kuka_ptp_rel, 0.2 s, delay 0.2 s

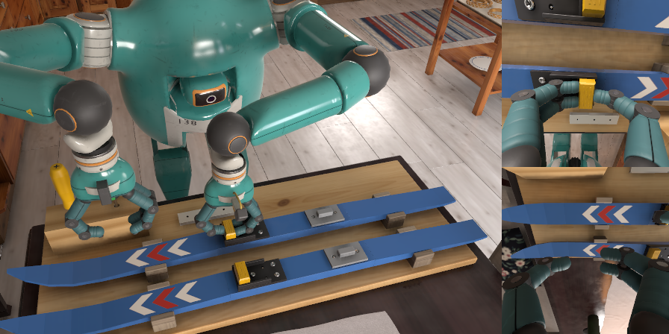R joints 124 70 -82 92 104 -92 -43, 554 -218 185, 3 -1 -100, -5 100 -1, 38, tips 0 -28 130, 12 27 130, -12 27 130. L joints 116 37 -80 89 -86 83 -12, 504 -24 71, 1 -4 -100, 1 -100 4, 14, tips 0 17 129, 12 -14 130, -12 -14 130. Torso joints 381. Base. Camera 1081 -134 740, -73 20 -65, 26 96 -1

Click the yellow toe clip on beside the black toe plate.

R: PTP_REL {A1 -0.01, A2 -0.03, A3 0.00, A4 -0.13, A5 0.00, A6 -0.01, A7 -0.10}
R: GRIP(38.6)
L: PTP_REL {A1 -0.39, A2 -0.25, A3 -0.25, A4 -0.22, A5 -0.38, A6 -0.38, A7 -0.06}
L: GRIP(0.1)
